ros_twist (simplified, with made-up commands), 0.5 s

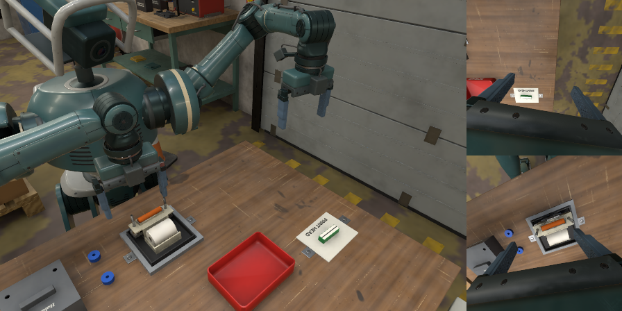R 317 14 113, 0 -1 -100, -7 100 -1, 110. L 332 431 208, 0 0 -100, 0 100 0, 110. Base. Camera 843 -44 586, -71 39 -59, 49 87 0

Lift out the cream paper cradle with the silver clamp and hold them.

right_twist: {linear: {x: -0.017, y: 0.038, z: -0.013}, angular: {x: 0.01, y: 0.00, z: 0.24}}
right_gripper: {position: 0.110}
left_twist: {linear: {x: 0.000, y: 0.000, z: 0.000}, angular: {x: 0.00, y: 0.00, z: 0.00}}
left_gripper: {position: 0.110}
cmd_vel: {linear: {x: 0.000, y: 0.000}, angular: {z: 0.000}}
